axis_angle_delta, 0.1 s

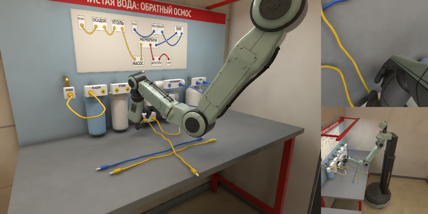R 672 -88 73, 26 -78 -57, 18 61 -77, 10, tips 22 35 129, 23 78 130, 7 52 90, -13 49 80. Base. Camera -41 609 396, 64 -73 -24, -76 -65 -1

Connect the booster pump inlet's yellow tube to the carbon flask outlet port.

position: 0.0 0.0 1.5; gripper: 1.1; thumb: 0.0 0.0 0.0; index: 0.0 0.0 0.0; middle: 0.0 0.0 0.0; ring: 0.0 0.0 0.0
base: 0.0 0.0 0.0
